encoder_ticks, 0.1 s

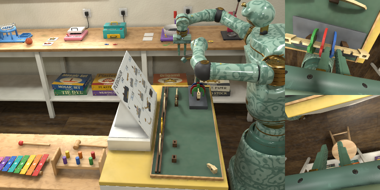R joints 125 57 -104 100 -114 111 -85, 525 -315 180, 0 0 -100, 100 1 0, 24. L joints 105 4 -87 98 128 -113 -48, 432 -53 123, 0 0 -100, 2 -100 0, 15. Torso joints 215. Base. Camera 516 1536 927, 13 -86 -49, -99 -12 -5
3470,2691,861,3183,746,3317,1080,24,3239,2097,1055,3158,3507,758,1498,15,215,0,0,2048

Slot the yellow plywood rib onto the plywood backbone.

3469,2691,861,3183,746,3316,1080,24,3293,2105,1064,3152,3569,747,1521,24,215,0,0,2048
